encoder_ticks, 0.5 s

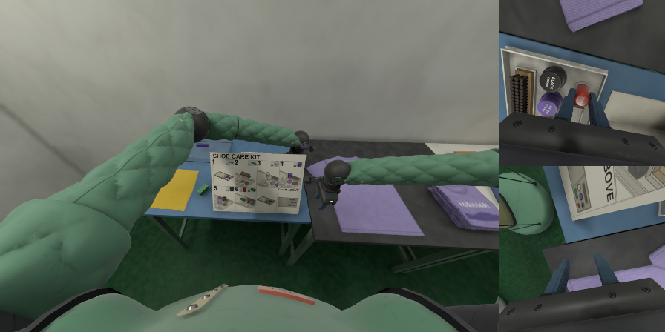R joints 90 66 -123 131 -114 66 -17, 510 -315 114, 0 0 -100, 100 -5 0, 46. L joints 79 -2 -110 71 -94 68 -18, 765 -248 49, 0 0 -100, -100 5 0, 25. Torso joints 817. Base. Head 0 48. Camera 143 -8 774, 66 0 -75, 0 -100 0
3067,2798,652,3544,751,2799,1860,46,2952,2029,794,2851,974,2816,1849,25,817,0,0,2048,2047,2595

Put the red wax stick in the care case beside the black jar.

3067,2797,652,3543,752,2798,1859,46,2938,2024,788,2834,967,2806,1841,0,817,0,0,2048,2047,2594
